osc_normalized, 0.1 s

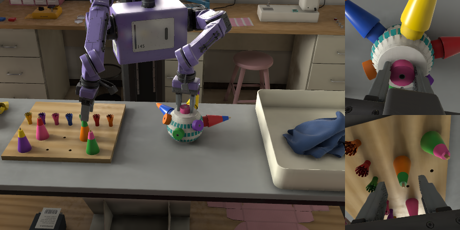R 538 -364 135, -8 -18 -98, 93 -37 -1, 56. L 603 0 132, 1 0 -100, 54 84 0, 40. Base. Camera 1866 -440 940, -81 25 -53, 29 96 0

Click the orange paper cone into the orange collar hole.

[0.000, 0.000, 0.000, 0.000, 0.000, 0.000, -0.18, 0.000, 0.000, 0.000, 0.000, 0.000, -0.018, 0.31, 0.000, 0.000, 0.000]
